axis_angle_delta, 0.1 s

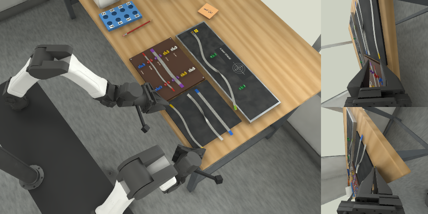R 513 -308 814, 77 36 -53, -48 -23 -85, 1. L 510 -75 845, 83 -26 -50, -47 15 -87, 30. Camera 154 -490 1919, 28 35 -89, 78 -63 0

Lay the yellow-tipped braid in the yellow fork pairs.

right position: 0.0 0.0 0.0; gripper: 0.0
left position: 0.0 0.0 0.0; rotation: -0.61 0.54 0.58 0.1; gripper: 2.9
